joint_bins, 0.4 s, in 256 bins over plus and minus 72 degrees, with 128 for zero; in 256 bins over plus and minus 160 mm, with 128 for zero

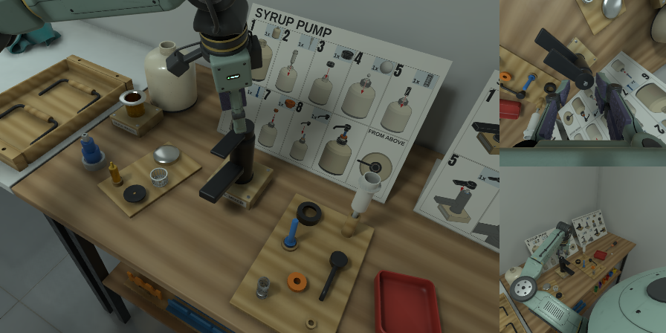R joints -35 111 75 93 -99 -98 -22, 760 -128 209, 23 3 -97, 61 77 17, 44. Torso joints 619. Camera 384 -428 589, 56 39 -73, 62 -78 5

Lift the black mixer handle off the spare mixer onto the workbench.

125 126 124 139 136 130 198 93 128
